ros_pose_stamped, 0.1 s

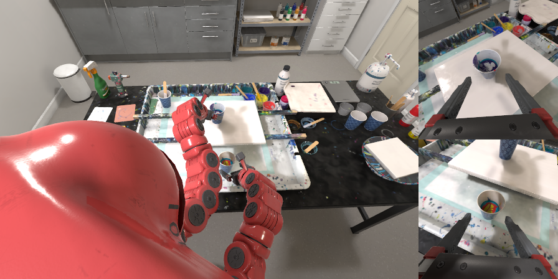R 516 274 96, 31 64 -71, 90 -44 0, 80. L 634 495 177, 68 18 -71, 25 -97 0, 80. Camera 139 53 818, 46 43 -78, 68 -73 0
right_pose: {position: {x: 0.5156, y: 0.2742, z: 0.0962}, orientation: {x: -0.784, y: -0.489, z: -0.326, w: 0.202}}
right_gripper: {position: 0.0800}
left_pose: {position: {x: 0.6336, y: 0.4951, z: 0.1766}, orientation: {x: -0.916, y: -0.118, z: -0.379, w: 0.049}}
left_gripper: {position: 0.0799}

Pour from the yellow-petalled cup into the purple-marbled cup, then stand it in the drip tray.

right_pose: {position: {x: 0.5279, y: 0.2964, z: 0.0728}, orientation: {x: -0.784, y: -0.489, z: -0.326, w: 0.202}}
left_pose: {position: {x: 0.6580, y: 0.5013, z: 0.1520}, orientation: {x: -0.916, y: -0.117, z: -0.379, w: 0.049}}
